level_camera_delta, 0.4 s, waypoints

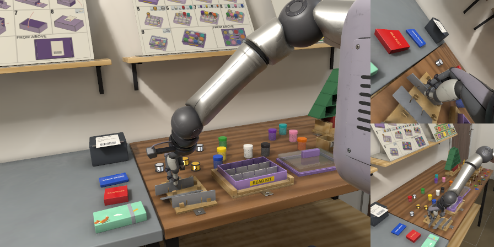R -49 333 679, 0 100 0, -33 0 95, 0, tips 12 34 105, 20 45 106, 5 46 105, -9 34 53. Base. Camera 367, -2 26 97, 100 7 0

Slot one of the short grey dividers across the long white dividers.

R500485501500501500500t501505498i499496499m500497499r500501498
